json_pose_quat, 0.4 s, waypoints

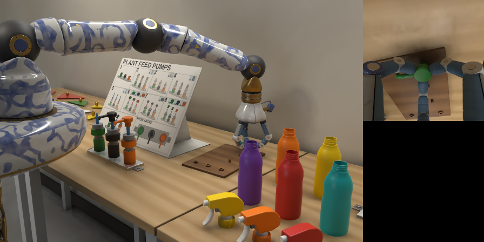R 643 -261 23, 1 1 -100, -59 -80 -1, 23, tips 0 -21 131, 16 9 130, -16 9 130. Base. Camera -313 -954 435, 67 70 -27, 72 -69 -1
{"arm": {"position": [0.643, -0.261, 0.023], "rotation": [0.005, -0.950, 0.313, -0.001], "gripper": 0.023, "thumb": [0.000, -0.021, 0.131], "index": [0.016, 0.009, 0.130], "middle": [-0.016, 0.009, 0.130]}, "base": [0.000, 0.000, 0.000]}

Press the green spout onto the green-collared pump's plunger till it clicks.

{"arm": {"position": [0.601, -0.248, 0.063], "rotation": [0.005, -0.965, 0.262, -0.002], "gripper": 0.008, "thumb": [0.000, -0.008, 0.124], "index": [-0.002, -0.001, 0.117], "middle": [0.002, -0.001, 0.117]}}
